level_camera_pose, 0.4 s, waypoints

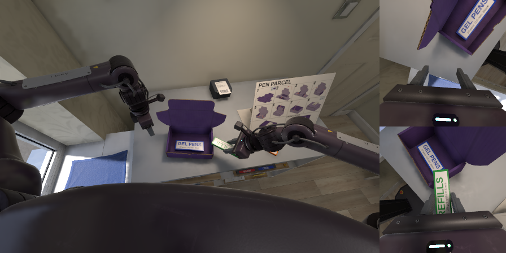R 176 582 244, -41 88 24, 50 0 86, 39. L -186 534 323, 0 100 0, 43 0 -90, 71. Base. Camera 1487, 0 86 52, 100 0 0
R544645311459588524550500586039 L454633331500600500543500410071 B500500500

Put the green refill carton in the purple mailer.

R507646322453588505511500599037 L453634331
